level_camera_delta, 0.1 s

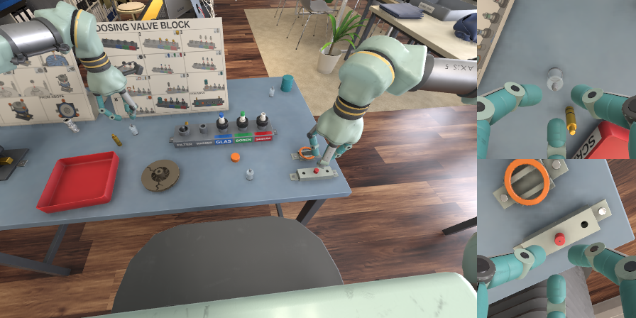R 220 401 318, 0 100 0, 60 0 -80, 24, tips 0 -20 146, 17 10 147, -17 10 146. L -358 400 493, 0 100 0, 93 0 -38, 30, tips 0 23 146, 20 -12 147, -20 -12 146. Base. Head -6 52. Camera 488, 0 79 61, 100 0 0

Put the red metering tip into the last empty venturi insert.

R505508497500500500500t500500500i500500500m500500500 L500500500500500500501t500500500i500499500m500500500 B500500500 E501500
